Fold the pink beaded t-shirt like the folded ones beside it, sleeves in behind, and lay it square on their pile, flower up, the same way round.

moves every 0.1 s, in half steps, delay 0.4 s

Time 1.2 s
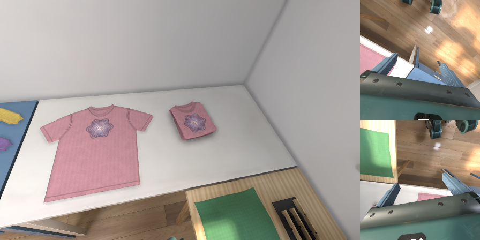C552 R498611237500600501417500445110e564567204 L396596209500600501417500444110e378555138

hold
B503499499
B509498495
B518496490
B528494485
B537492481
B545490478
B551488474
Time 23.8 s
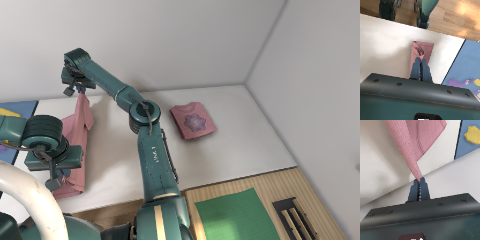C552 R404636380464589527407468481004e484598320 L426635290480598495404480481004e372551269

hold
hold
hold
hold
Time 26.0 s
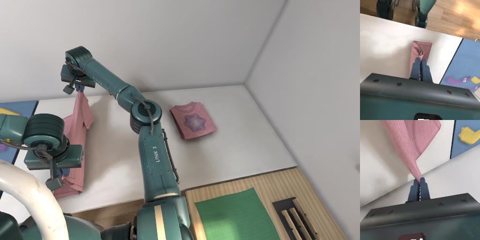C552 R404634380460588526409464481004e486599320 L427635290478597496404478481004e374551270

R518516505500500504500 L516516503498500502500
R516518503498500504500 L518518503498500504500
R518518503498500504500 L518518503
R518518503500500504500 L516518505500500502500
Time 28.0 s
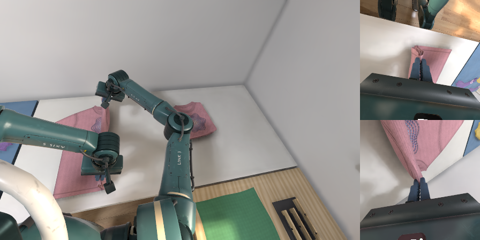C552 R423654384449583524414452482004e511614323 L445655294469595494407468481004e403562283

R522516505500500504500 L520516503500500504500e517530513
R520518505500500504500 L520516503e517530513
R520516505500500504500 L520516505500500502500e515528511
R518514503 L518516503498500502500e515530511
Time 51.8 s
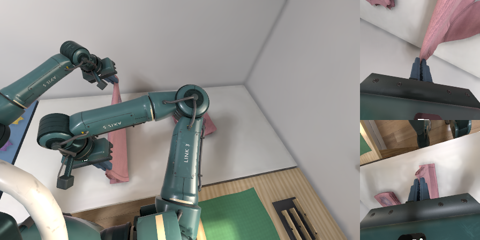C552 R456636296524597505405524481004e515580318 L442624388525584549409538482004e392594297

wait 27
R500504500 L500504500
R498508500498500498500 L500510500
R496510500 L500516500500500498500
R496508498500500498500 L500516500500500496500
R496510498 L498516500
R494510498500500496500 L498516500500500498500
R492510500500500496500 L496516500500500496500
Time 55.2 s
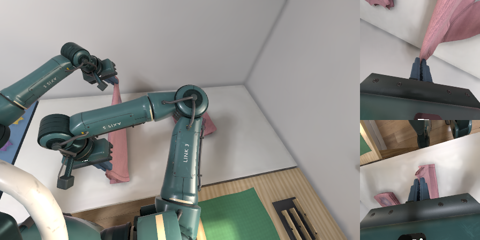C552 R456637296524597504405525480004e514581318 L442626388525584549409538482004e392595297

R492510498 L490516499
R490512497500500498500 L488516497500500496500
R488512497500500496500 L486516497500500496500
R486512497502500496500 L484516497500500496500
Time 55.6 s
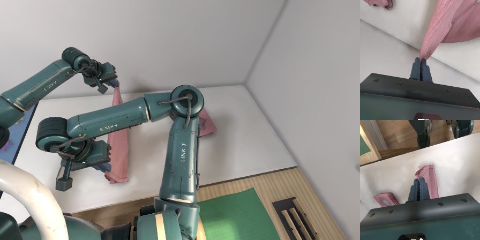C552 R455639296526596505406527481004e512582319 L442630388527583549410540482004e390597298

R488510497 L484516497502500496500
R488512497500500498500 L484518495502500496500
R488512497500500496500 L482518497500500496500
R488512497500500496500 L482518497500500496500
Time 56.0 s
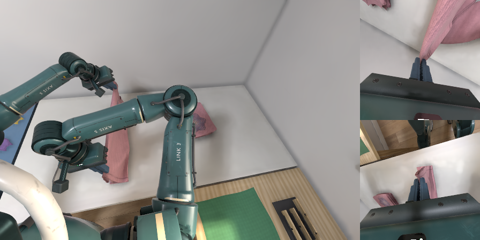C552 R452642295528596505406529481004e508583319 L439633387529582549411542482004e385600297

R486512495500500496500 L484518497500500494500
R486514495500500496500 L482520497
R486514497500500496500 L482518497502500496500
R486512497502500496500 L480518497502500494500
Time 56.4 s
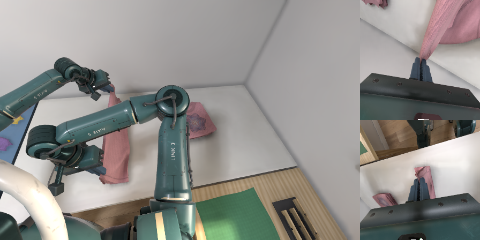C552 R449644295530595506407531481004e503584320 L435637387532581549413545482004e379603297

R486514497 L480520497500500494500
R486514497500500496500 L482520495500500496500
R486514497500500496500 L482520495500500496500
R486514495500500496500 L482520497502500494500
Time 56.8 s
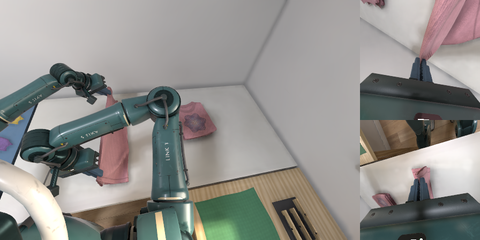C552 R447647294533594506408533481004e498585320 L432641386534580550414548482004e373606295

R486514495500500496500e478500495 L482520497502500494500
R488514497 L482522495500500496500
R488514497502500496500 L480520497500500496500
R486516497 L482520497500500494500
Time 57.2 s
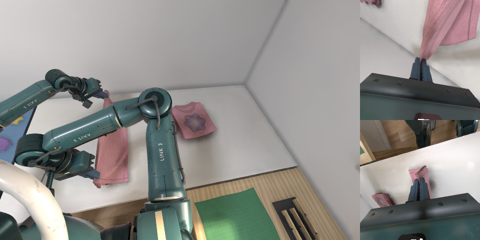C552 R443651293536593507409536481004e493586319 L427646385537578551416551482004e368610294

R484514497500500496500 L482522497502500494500
R484514497500500496500 L482520497502500496500
R486516495500500496500 L482520495500500496500
R484516495500500496500 L482518495500500494500
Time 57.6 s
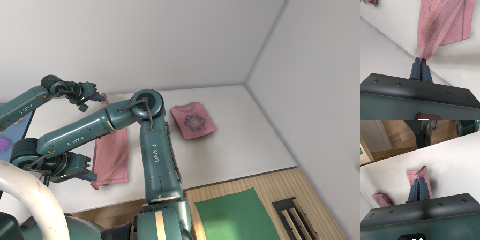C552 R440654292538592508410539481004e488587319 L423650384540576551418554483004e364614292

R482516497 L480518497
R480516497502500498500 L480518497500500496500
R482516495502500496500 L482516497502500496500
R482516495500500496500 L480516497502500496500
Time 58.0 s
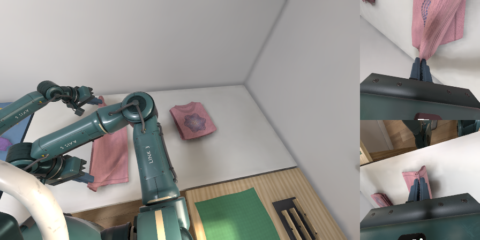C552 R437657292541591508411542481004e483589318 L419655383543574552420558483004e360618290

R480516495500500496500 L482516495500500494500
R482516495 L482514497
R484516495500500498500 L482516497502500496500
R484514497500500496500 L484516497502500496500
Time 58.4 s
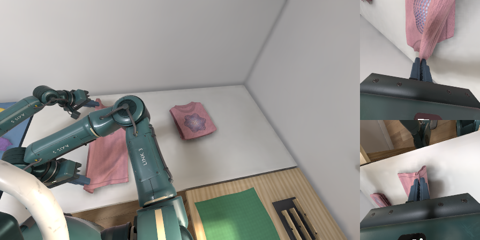C552 R433661291543590509412544482004e477592316 L414659383545573552422560484004e356621287

R484514497 L484516497500500496500
R486514497500500498500 L486514497500500496500
R488512497500500498500 L486512497500500496500
R488512497 L486512497
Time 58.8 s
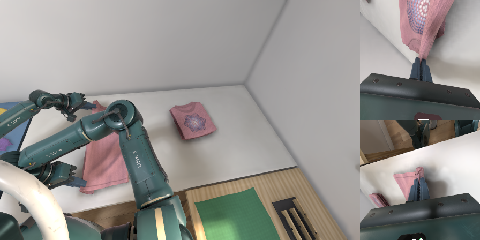C552 R429664290545589509413546482004e472594314 L411662382547571553424563485004e354624285

R488512497502500498500 L486512497500500496500
R488512497502500496500 L488512497
R490512497 L490510497502500498500
R490510497 L492508498502500498500
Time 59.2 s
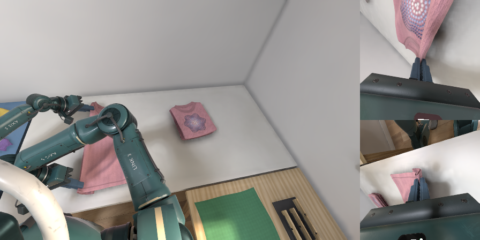C552 R426667289547588509414548482004e468597313 L407665381549569553425565485004e352626283

R492508498 L492508500500500498500
R496506498500500498500
L498502500
hold
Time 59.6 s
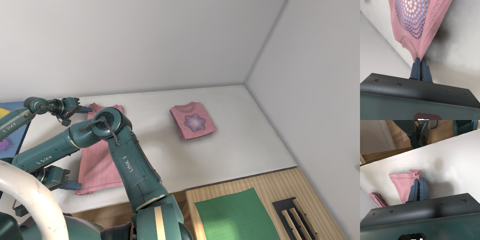C552 R424670289548587510415550482004e464599311 L405668380550568553426566485004e350628281

hold
hold
hold
hold
hold
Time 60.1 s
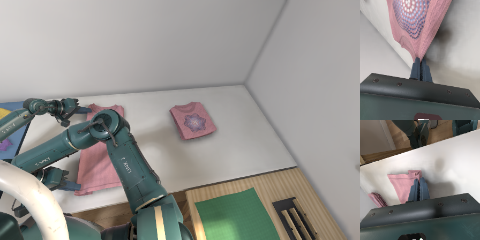C552 R423671289549587510415550482004e463600310 L404669380551568553427566485004e350629281

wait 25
R500496500500500502540 L500496500500500500540
R500492500500500502540 L498492500500500502540
R498490500498500504540 L496488500500500504540
R496490500498500506539 L494490498500500506539
R496490500500500508500 L494490498498500508500
R496488498500500508500 L494486500498500508500
R496484500497500510500 L494482500497500510500
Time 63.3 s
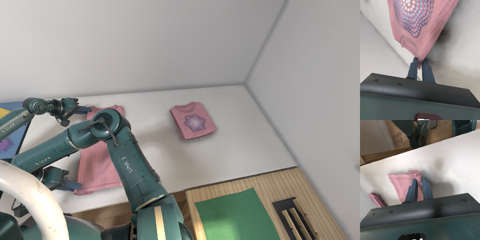C552 R423670289548587510415549482018e463599310 L404668380550568553426566485017e350629281

R496478500497500514500 L492480498497500514500
R498472500497500516500 L490472495497500514500
R500466500497500516500 L490466493497500514500
R504462502495500518500 L490462491497500514500
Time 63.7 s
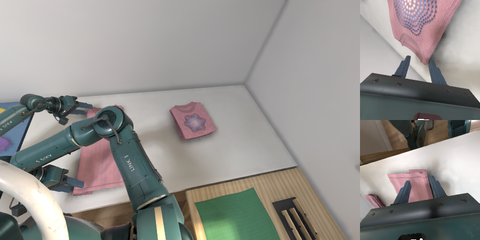C552 R422668288543590509412544482054e465598311 L402665380547571553423562484053e349626282

R508462504495500516500 L493460488497500512500
R506476504497500510500 L494476492
hold
hold
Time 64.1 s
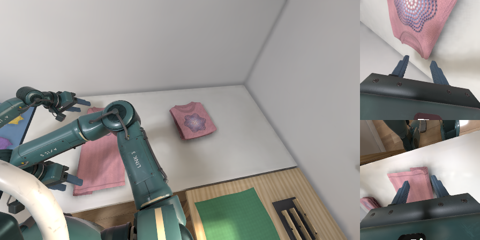C552 R421662288533594507408534481057e471594314 L400659379539577551417553483056e349620283

R500500500
hold
L500500500500500502500
R506498504500504500500 L500498496498498500500
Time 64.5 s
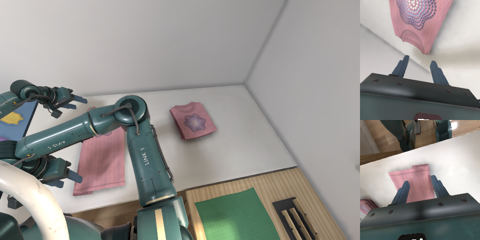C552 R422656289525597505405525480057e477592316 L399654378535579550414549482056e348616283

R515494511502510504500 L501494490494494498500
R523490517502516506500 L497492486490490495500
R527488519500518506500 L497492484486486495500
R531488522500520508500 L497492482484484495500
R533488524502522508500 L499492480484484495500
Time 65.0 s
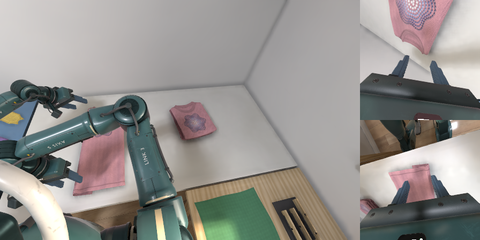C552 R423656289525597505405526481057e478592316 L399653377534580550415548481056e348616283

R533488526502522508500 L499492480484484493500
R533488528501524510500e562490507 L499494478484482493500
R534490532499526510500e564492505 L501494476482482493500
R534492532499528510500 L503494474480480493500
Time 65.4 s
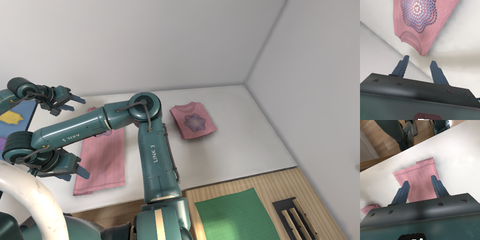C552 R429654294520598502402521494057e488590319 L399652374532583545419549469056e347614282

R532494532501528510500 L503496474480480493500
R530494534501528510500 L503498472480480491500
R526494535501530512500 L503498472478478491500
R522498535501532512500 L505498472478478491500
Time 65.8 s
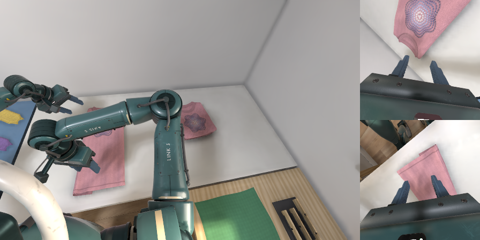C552 R435651299514599500402514510057e501589321 L398650370531586540425548454056e346612282

R518498535501532510500 L505498472478478493500
R512498537501532512500 L506500470478478493500
R508500536499530510500 L508502470478476491500
R506504534496530508500 L508502470481474489500
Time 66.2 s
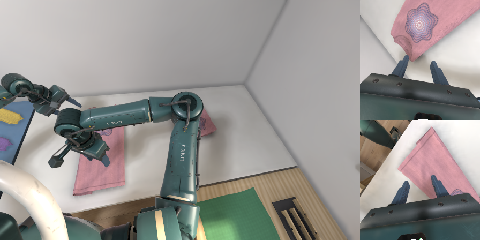C552 R443650307504600498406504534057e515589321 L399649363531590531439544434056e346610281

R504506536494532506500 L509506472483474489500
R502510536496532506500 L513510473485476487500
R500514536496530506500 L515514473485476487500
R500516536494530506500 L515516473483476489500
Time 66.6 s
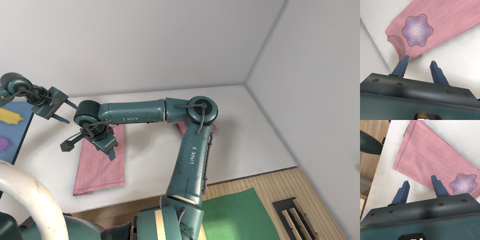C552 R446649314496600499416497554057e524591319 L401649357532592522452536420056e345610281

R498518536494530506500 L519516475485476489500
R498522534496528506500e508506498 L521520475485478489500
R498522534496526506500e504510500 L521522477484478491500
R498522534496526506500e506514500 L521522479486478491500
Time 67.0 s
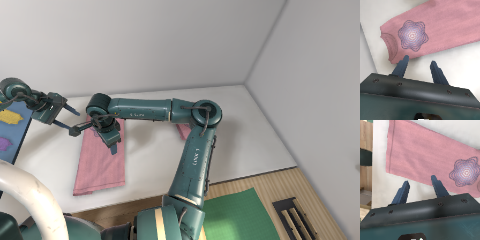C552 R446652323490599496433496574057e528594319 L403651350537591517475527407056e343612279

R496524532496526506500 L521522479486480491500
R496524530496524504500 L519522481486482491500
R496522530496522504500 L521520481488482491500
R497522528496520504500 L521522483490484491500
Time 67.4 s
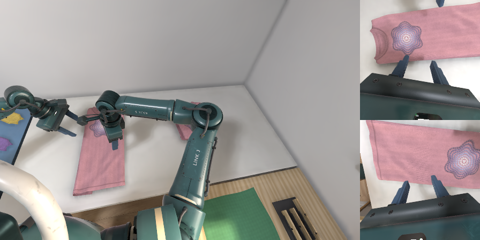C552 R446656331484599494451497587057e529597319 L408656345542590513494517402056e341614277

R495522524498518504500 L519520485490486493500
R495520522498516504500 L515516487490486493500
R497514516498512502500 L511512491494490496500
L504506496
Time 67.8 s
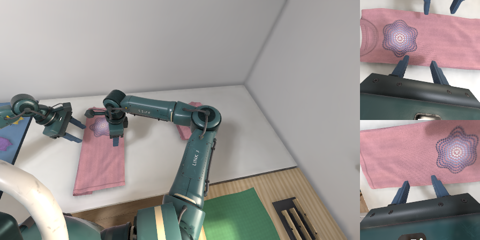C552 R446661337480598494466499594057e529600319 L412660341545588510508508401056e341618276

R500500502
hold
hold
R500506500 L500506500
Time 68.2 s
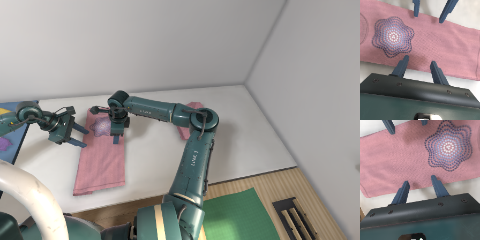C552 R445665342477597495479500598057e528603320 L416664338549587510519500402056e340620275

R500512502 L500512500
R500518502 L500518500
R498520502 L500518500
R498518502502500502500 L500516500
R500514502 L500514500
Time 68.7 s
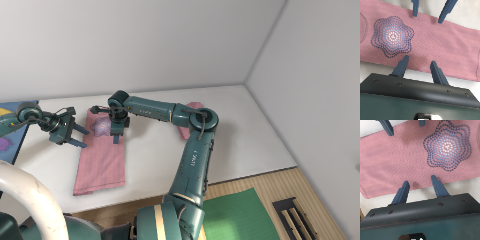C552 R445666343477597495480500598057e528603320 L416665337549587510520500402056e340620275

R502508502500500500500 L500508500
hold
hold
L500502500
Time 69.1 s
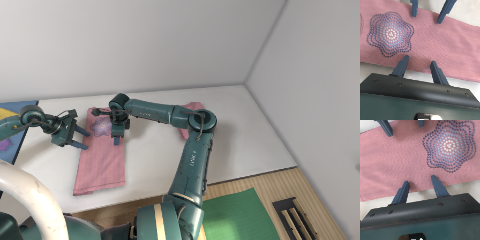C552 R444670343476597495480500598057e528605320 L416668337549587510520500402056e340622275

R500502500 L500504500
R500506500 L500506500
R500508500 L500506500
R500508500 L500508500
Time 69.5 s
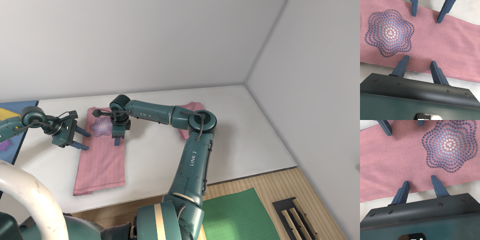C552 R444671344476597495480500598057e528606320 L416670337549587510520500402056e341623275

R500508500 L500508500
R500508500500500500497 L500508500
R500508500500500500490 L500508500
R500508500500500500504 L500508500
